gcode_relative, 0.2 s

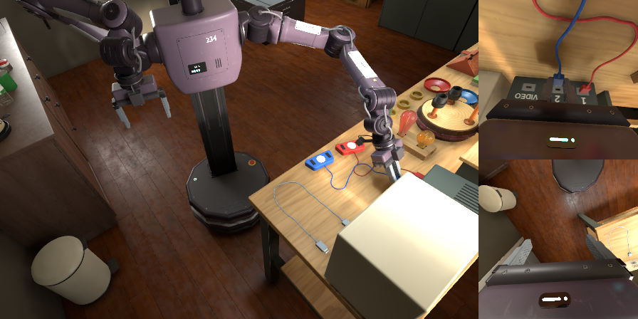R 381 -225 361, 0 0 -100, 0 100 0, 110. L 640 509 54, 51 22 -83, -41 91 -1, 20. Base. Camera 1099 -103 891, -65 12 -75, 28 95 -10

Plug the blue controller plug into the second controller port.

T1 G91 G1 X0.6 Y-0.3 Z-0.3
T2 G91 G1 X9.0 Y6.6 Z-5.4 A0.0 B0.0 C0.0 S0.0
